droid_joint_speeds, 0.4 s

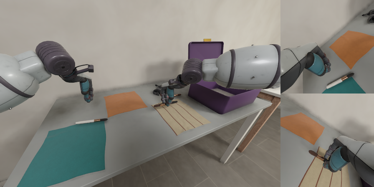R joints -11 114 47 117 73 -53 53, 744 -328 874, 0 0 -100, 100 6 0, 12, tips 22 40 153, 30 72 154, 6 72 154. L joints 122 42 -68 109 60 -88 56, 803 110 938, 1 0 -100, -100 9 -1, 0, tips 21 -49 153, 30 -64 154, 6 -63 154. Torso joints 239. Base. Head -16 28. Camera 278 -25 1213, 85 -24 -47, -28 -96 0

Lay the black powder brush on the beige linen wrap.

[0.01, -0.21, -0.11, -0.15, 0.05, 0.13, -0.38, 1.00, 0.000, 0.000, 0.000, 0.000, 0.000, 0.000, 0.000, 0.000, 0.000, 0.00, 0.00, 0.00, 0.00, 0.00, 0.00, 0.00, 1.00, 0.000, 0.000, 0.000, 0.000, 0.000, 0.000, 0.000, 0.000, 0.000, 0.000, 0.000, 0.000, 0.000, 0.00, 0.00]
